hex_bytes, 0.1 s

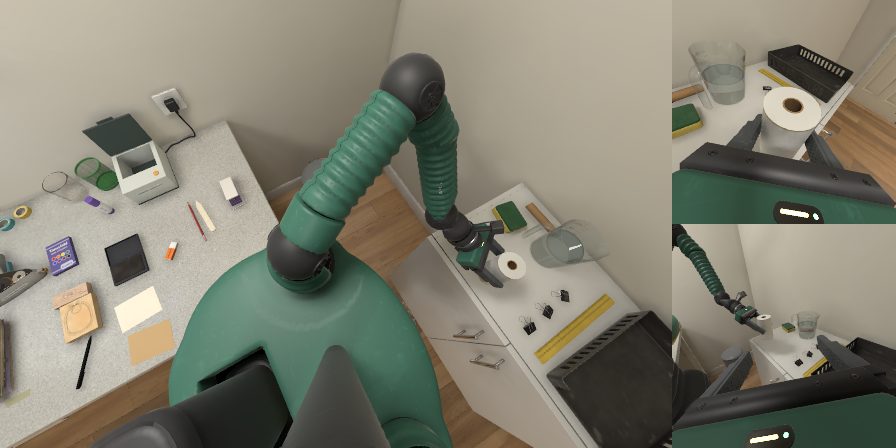R 482 575 -233, 12 26 96, 99 -14 -8, 110. L 435 707 142, 74 54 -39, -46 0 -89, 67. Base. Camera 1640, 0 93 36, 100 0 0

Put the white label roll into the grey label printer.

8008008008008008000008038047F78008008007A6800800800
